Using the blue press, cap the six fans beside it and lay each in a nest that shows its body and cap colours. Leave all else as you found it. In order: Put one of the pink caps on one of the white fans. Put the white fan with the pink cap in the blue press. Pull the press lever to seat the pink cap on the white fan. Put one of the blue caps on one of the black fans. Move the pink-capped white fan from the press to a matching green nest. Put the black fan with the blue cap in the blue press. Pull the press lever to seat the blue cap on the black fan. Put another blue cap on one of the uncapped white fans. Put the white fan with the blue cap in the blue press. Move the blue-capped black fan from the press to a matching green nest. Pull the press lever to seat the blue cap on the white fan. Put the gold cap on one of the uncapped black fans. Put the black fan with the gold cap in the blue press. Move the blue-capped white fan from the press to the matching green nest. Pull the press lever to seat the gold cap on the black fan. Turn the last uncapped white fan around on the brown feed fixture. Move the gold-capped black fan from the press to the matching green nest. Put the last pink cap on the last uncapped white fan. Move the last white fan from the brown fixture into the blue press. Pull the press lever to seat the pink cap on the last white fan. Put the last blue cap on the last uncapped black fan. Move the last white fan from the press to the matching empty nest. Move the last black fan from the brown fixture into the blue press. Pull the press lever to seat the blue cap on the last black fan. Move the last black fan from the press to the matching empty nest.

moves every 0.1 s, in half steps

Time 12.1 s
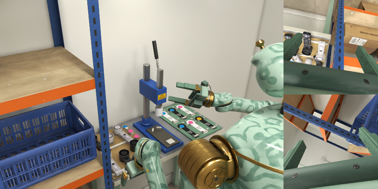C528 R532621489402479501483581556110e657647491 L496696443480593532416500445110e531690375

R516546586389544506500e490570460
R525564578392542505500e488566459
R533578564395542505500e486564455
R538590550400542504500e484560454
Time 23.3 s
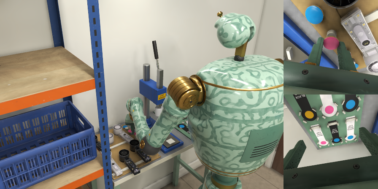C528 R584696596479593530418500443110e653683555 L493727560503599515402500519030e511684484

L473422510
L449434522
L426456533
L414476539
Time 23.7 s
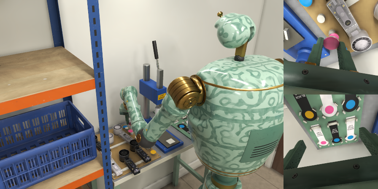C528 R584696596479593531418500443110e652683555 L483713564503599515402501519030e506679492

L412488539
L418490537
L437492528
L460494518
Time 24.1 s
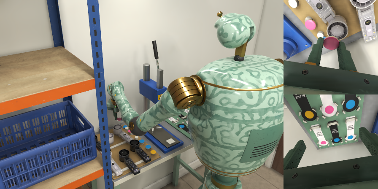C528 R584696596479593531418500443110e652683555 L468711571504599515402501519030e498670502

L481498509
hold
L500500500
hold
L501502498
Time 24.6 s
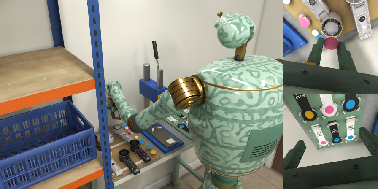C528 R584696596479593530418500443110e652683555 L464711573503599515402501519030e497669503

L500516500
L500534500
L502550501
L502556501502498501500
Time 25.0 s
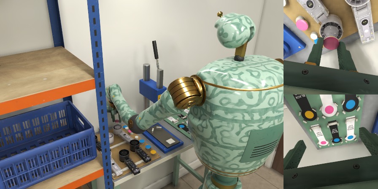C528 R584696596479593530418500443110e652683555 L464718573504599515402501519030e497669503

L502544501
L501528498
L501514498
hold
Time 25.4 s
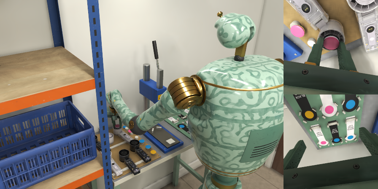C528 R584696596479593530418500443110e652683555 L465725573503599515402500518030e498670502

L500500500
L500500500500500500510
L500500500500500500504
L501496498
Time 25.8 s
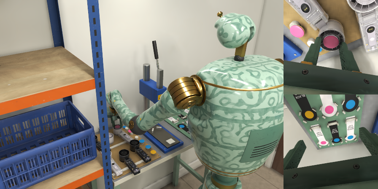C528 R584696596479593530418500443110e652683555 L465725573503599515402500518034e498670502

L501482498500500500508
L500468497500496500518
L501464496502484501500
L506470492504472501500
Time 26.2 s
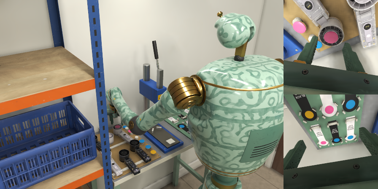C528 R584696596479593530418500443110e652683555 L464720573502599516401499513052e498671501

L515484483506464499500
L522496477506462499500
L526502472503462500500
L525504469503462500500e537532470
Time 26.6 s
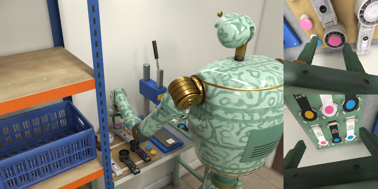C528 R584696596479593530418500443110e652683555 L468718568496598519401499486052e502676495

L526504467504462501500
L526504467504462501500
L525504469504462501500
L525504469503462500500
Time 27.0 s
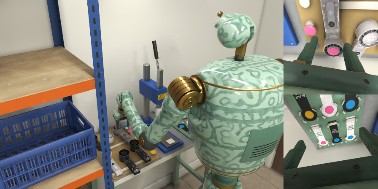C528 R584696596479593530418500443110e652683555 L474719562489597521409499459052e511683488

L525504469503462500500
L523504472504466501500
L518502479504474501500
L512500484503482500500
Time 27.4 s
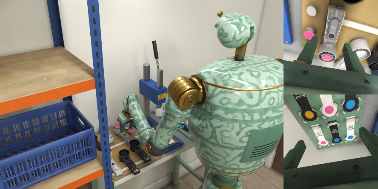C528 R584696596479593530418500443110e652683555 L479719556484597520422500438052e519687484

hold
hold
hold
L498512506
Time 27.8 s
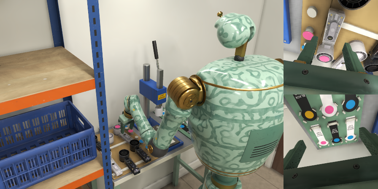C528 R584696596479593530418500443110e652683555 L479719555483597520424500435052e520687483

L492526511
L487538515
L483544517
L487540515500500500500
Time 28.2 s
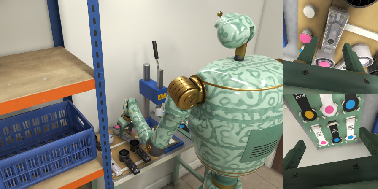C528 R584696596479593530418500443110e653683555 L477727558483597520424500435052e517686484

L492534511
L494530508
L496524505
L496514502
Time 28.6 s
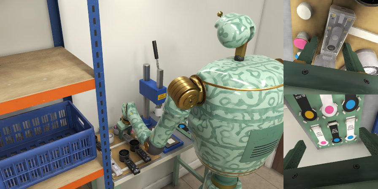C528 R584696596479593530418500443110e653683555 L475734560483597519424500435052e516685485

hold
hold
L501498498500500500478
hold
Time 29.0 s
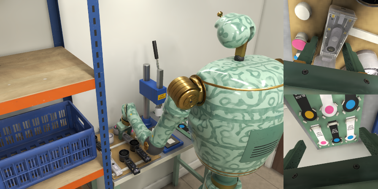C528 R584696596479593530418500443110e653683555 L475735560483597520424500435052e515685485

hold
hold
L502496501
L502486501500500500494
L500468500
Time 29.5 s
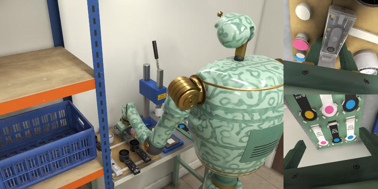C528 R584696596479593530418500443110e653683555 L475734560483597519424500435034e516685485

L501440498
L506422495
L533440479500502500500
L563470462500504500500
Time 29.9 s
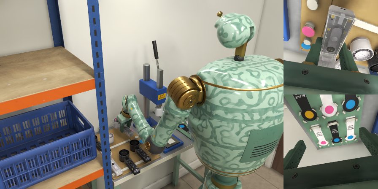C528 R584696596479593530418500443110e652683555 L478721558483597520424500435034e518686486

L581492450500506500500
L586502447500506500500
L589508446498506499500e554514436
L588508448498506499500
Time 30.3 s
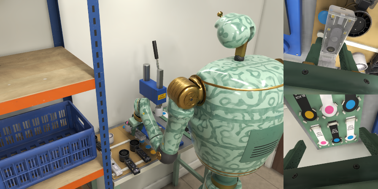C528 R584696596479593530418500443110e652683555 L495720548484597521421500438034e530690474

L585508448500506500500
L580506452500506500500
L562504463
L539504477498504499500
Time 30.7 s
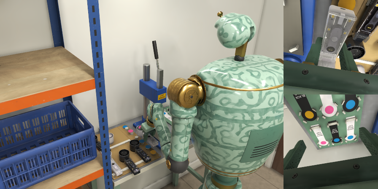C528 R584696596479593530418500443110e652683555 L511721538484596521419500441034e540690462

L520502490
hold
hold
hold
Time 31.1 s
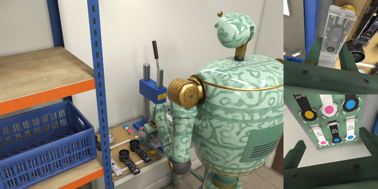C528 R584696596479593530418500443110e653683555 L513722537485597521418500442034e541690460

R492488501501496506460 L516500509
R482474501500492510460 L535500520
R468454504501484518460 L562500538502498501500
R454438506504478525485 L579500551e536502539
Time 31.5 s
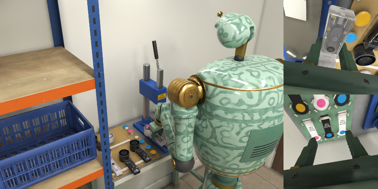C528 R579689596467590529424493436055e652682557 L523722542485597521419500442034e545690463

R446430505503476530500 L586502555e525502543
R444428506503474530500 L577508551501500498500e509500539
R445426504502474531500 L547522537
R446426503502476531500 L517532520
